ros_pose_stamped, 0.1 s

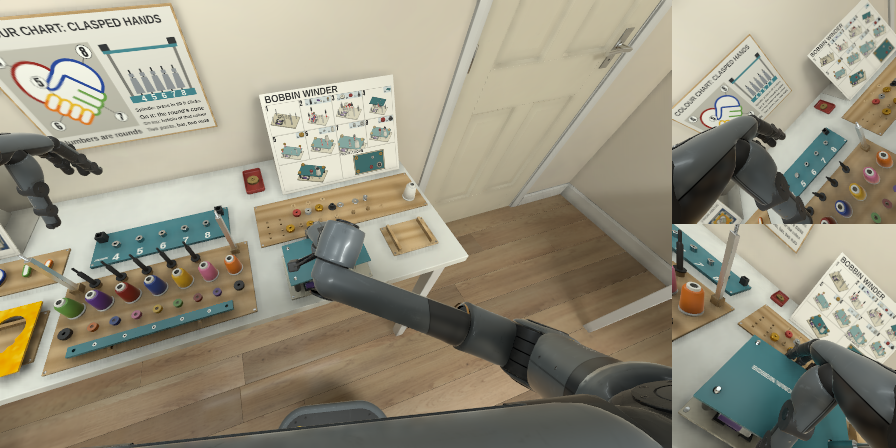R 486 2 59, -1 1 -100, 98 22 -1, 96, tips 17 -17 119, 30 112 120, 6 110 122, -18 111 119. L 478 400 325, 0 1 -100, -100 -1 0, 96, tips 17 13 122, 29 -106 123, 6 -107 125, -18 -107 121. Base. Head -5 52. Camera 123 -7 646, 62 -5 -79, -9 -100 0
right_pose: {position: {x: 0.4863, y: 0.0021, z: 0.0588}, orientation: {x: -0.625, y: -0.781, z: 0.000, w: 0.005}}
right_gripper: {position: 0.0960}
right_thumb: {thumb_x: 0.0167, thumb_y: -0.0171, thumb_z: 0.1192}
right_index: {index_x: 0.0298, index_y: 0.1125, index_z: 0.1203}
right_middle: {middle_x: 0.0056, middle_y: 0.1099, middle_z: 0.1225}
right_ring: {ring_x: -0.0184, ring_y: 0.1110, ring_z: 0.1193}
left_pose: {position: {x: 0.4782, y: 0.3998, z: 0.3246}, orientation: {x: -0.709, y: 0.705, z: 0.002, w: 0.003}}
left_gripper: {position: 0.0960}
left_thumb: {thumb_x: 0.0169, thumb_y: 0.0126, thumb_z: 0.1220}
left_index: {index_x: 0.0291, index_y: -0.1060, index_z: 0.1235}
left_middle: {middle_x: 0.0056, middle_y: -0.1069, middle_z: 0.1246}
left_ring: {ring_x: -0.0180, ring_y: -0.1070, ring_z: 0.1210}
base: {forward: 0.0000, left: 0.0000, turn_left: 0.000}
head: {pan: -0.086, tilt: 0.906}

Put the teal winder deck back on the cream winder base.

right_pose: {position: {x: 0.4874, y: 0.0021, z: 0.0476}, orientation: {x: -0.625, y: -0.781, z: -0.001, w: 0.004}}
right_thumb: {thumb_x: 0.0159, thumb_y: -0.0093, thumb_z: 0.1212}
right_index: {index_x: 0.0308, index_y: 0.1024, index_z: 0.1242}
right_middle: {middle_x: 0.0056, middle_y: 0.1070, middle_z: 0.1225}
right_ring: {ring_x: -0.0194, ring_y: 0.1057, ring_z: 0.1214}
left_pose: {position: {x: 0.4796, y: 0.4001, z: 0.3238}, orientation: {x: -0.709, y: 0.705, z: 0.003, w: 0.002}}
head: {pan: -0.088, tilt: 0.905}
